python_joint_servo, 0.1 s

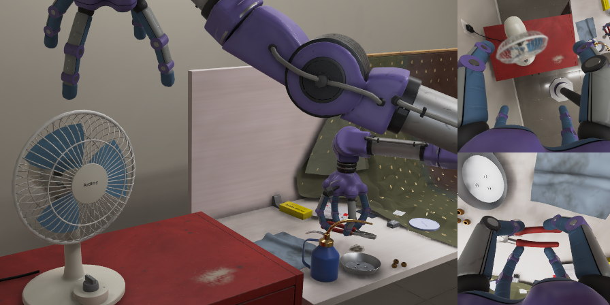R joints 5 58 75 91 -106 82, 471 -689 68, 0 0 -100, 48 -88 0, 70, tips 0 -40 178, 42 -2 178, -2 50 178, -46 0 179. L joints 101 1 30 134 158 -149, 778 178 664, 21 -34 -91, -7 -94 33, 195, tips 0 110 179, 110 0 179, 0 -110 179, -110 0 179. Camera 279 1049 786, 30 -91 -27, -95 -32 2
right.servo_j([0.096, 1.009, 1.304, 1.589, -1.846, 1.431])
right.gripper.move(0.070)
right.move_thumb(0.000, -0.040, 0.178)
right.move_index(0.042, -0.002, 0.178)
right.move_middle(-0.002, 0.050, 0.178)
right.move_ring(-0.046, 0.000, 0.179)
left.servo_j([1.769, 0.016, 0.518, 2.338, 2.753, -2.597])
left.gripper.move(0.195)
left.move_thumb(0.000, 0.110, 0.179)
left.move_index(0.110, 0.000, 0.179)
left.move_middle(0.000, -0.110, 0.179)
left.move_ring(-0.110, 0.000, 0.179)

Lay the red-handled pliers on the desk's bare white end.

right.servo_j([0.087, 0.979, 1.252, 1.534, -1.785, 1.365])
right.gripper.move(0.055)
right.move_thumb(-0.001, -0.028, 0.173)
right.move_index(0.025, 0.001, 0.172)
right.move_middle(0.003, 0.037, 0.175)
right.move_ring(-0.026, -0.008, 0.172)
left.servo_j([1.769, 0.016, 0.517, 2.336, 2.755, -2.599])
